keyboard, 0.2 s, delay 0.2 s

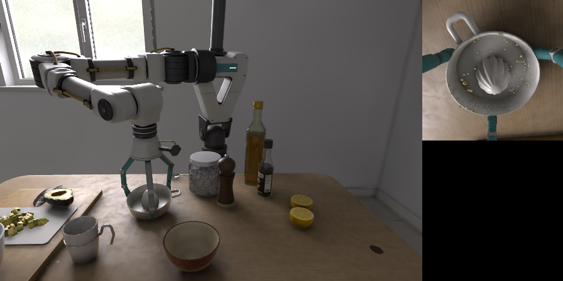R -174 373 614, -4 99 11, -68 6 -73, 115, tips 0 -62 200, 57 32 200, -56 32 199. Base. Camera 405, 0 30 95, 100 0 0

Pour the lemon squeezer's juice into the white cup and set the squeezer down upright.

> f1 x16
